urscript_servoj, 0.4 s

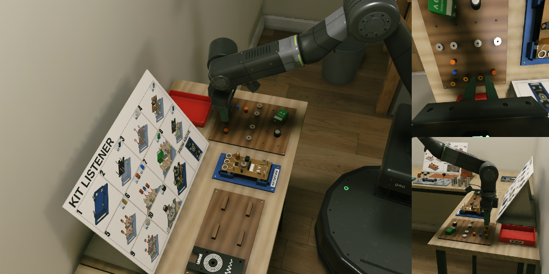R joints 70 49 62 0 69 14, 208 -598 44, 0 0 -100, 99 11 0, 20. Torso joints 369. Camera 978 -239 995, -55 -31 -78, -41 91 -8
servoj([1.2214, 0.8553, 1.0772, 0.0001, 1.2077, 0.2439])
rq_move(209)
set_torso([0.369])

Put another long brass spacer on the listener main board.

servoj([1.2197, 0.8616, 1.0822, 0.0002, 1.1963, 0.2457])
